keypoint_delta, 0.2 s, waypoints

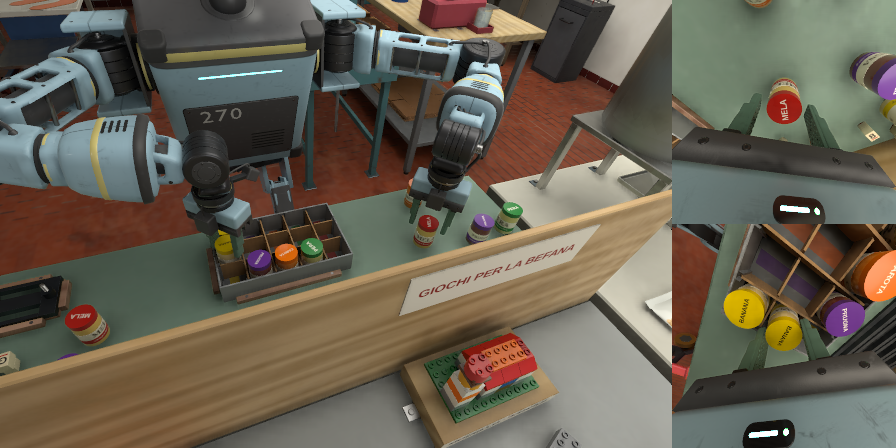R -187 559 473, 0 100 0, 91 0 -41, 45. L 238 565 565, -1 100 -1, 91 0 -42, 60. Base. Camera 631, 4 72 70, 100 -6 0

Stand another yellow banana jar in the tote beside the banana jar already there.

R500510500504500498496500502 L499502499502500503502500501 B500500500
